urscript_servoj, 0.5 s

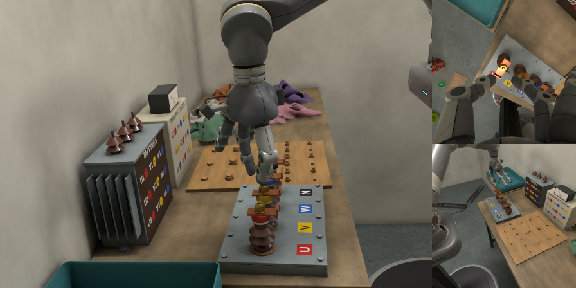R joints -56 53 -30 63 1 83 68, 592 458 213, 1 1 -100, 44 -90 0, 31, tips 0 -29 176, 30 125 157, 0 26 178, -30 124 157. Torso joints 798. Camera 546 1253 573, 14 -93 -35, -99 -11 -10
servoj([-0.9750, 0.9250, -0.5180, 1.0910, 0.0207, 1.4438, 1.1921])
rq_move(203)
set_thumb([0.000, -0.029, 0.176])
set_index([0.030, 0.125, 0.157])
set_middle([0.000, 0.026, 0.178])
set_ring([-0.030, 0.124, 0.157])
set_torso([0.798])

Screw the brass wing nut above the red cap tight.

servoj([-0.9716, 0.8992, -0.5252, 1.0491, -0.0251, 1.5299, 1.1715])
rq_move(202)
set_thumb([0.000, -0.028, 0.176])
set_middle([0.000, 0.025, 0.178])
set_ring([-0.030, 0.125, 0.157])
